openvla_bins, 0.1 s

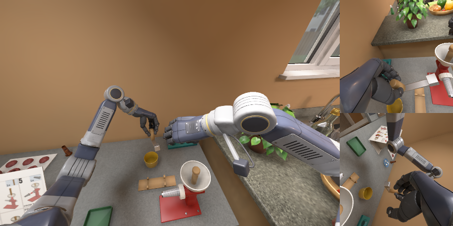R 35 100 401, -10 42 90, -99 -1 -11, 46, tips 15 16 124, 21 77 125, 4 77 126, -12 78 122, -28 80 109. L -87 95 548, 18 96 23, -82 27 -50, 15, tips 15 -32 124, 21 -61 125, 4 -62 125, -13 -56 122, -27 -58 109. Base. Camera 723, 0 -84 -54

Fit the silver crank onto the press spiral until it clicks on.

112 134 134 134 119 120 122 128 128 128 128 128 128 128 128 128 128 128 128 128 128 128 128 128 128 128 128 128 1 128 128 128 128 128 128 128 128 128 128 128 128 128 128 128 128 128 128
